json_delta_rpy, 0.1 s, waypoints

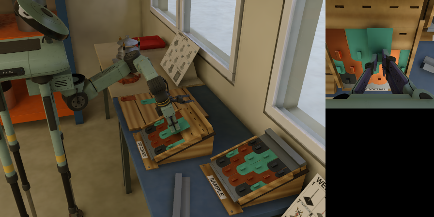R 641 -334 113, 34 -2 -94, -5 -100 0, 11. Base. Camera 169 -1491 942, 29 81 -50, 94 -34 0

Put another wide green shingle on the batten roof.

{"arm": {"position": {"x": 1.4, "y": -0.7, "z": -3.5}, "grip": 0.00}, "base": {"forward": -0.2, "left": 0.0, "turn_left": 0.0}}
